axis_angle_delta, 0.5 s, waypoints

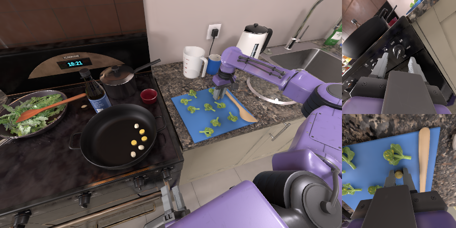R 507 -492 934, 0 0 -100, -9 -100 0, 23. L 238 -90 848, 99 -17 0, -11 -63 -77, 56. Base. Head -26 50. Camera 119 -34 1444, 58 -28 -77, -44 -90 0

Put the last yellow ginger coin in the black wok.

right position: -0.1 1.7 2.7; rotation: 0.01 0.01 1.00 2.3; gripper: 1.7
left position: 0.0 0.0 0.0
base: 0.0 0.0 0.0
head: 0.1 0.0
